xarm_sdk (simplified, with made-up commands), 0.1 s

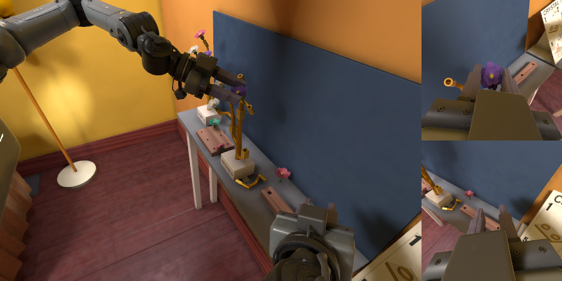R 552 -268 281, 78 47 -41, 59 -78 23, 27. L 572 38 358, 75 -53 -39, -66 -65 -39, 37. Base. Camera 304 -388 616, 32 70 -64, 90 -43 -3
right.set_servo_cartesian([552.5, -268.1, 281.1, 150.6, -61.9, 63.6])
right.set_gripper_position(245)
left.set_servo_cartesian([572.5, 37.7, 357.9, -135.1, -56.9, -85.1])
left.set_gripper_position(334)
base.move(0.0, 0.0, 0.0)

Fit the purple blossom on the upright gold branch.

right.set_servo_cartesian([552.3, -267.6, 280.8, 150.7, -61.9, 63.6])
left.set_servo_cartesian([576.4, 33.4, 356.9, -134.3, -56.9, -86.3])
left.set_gripper_position(313)
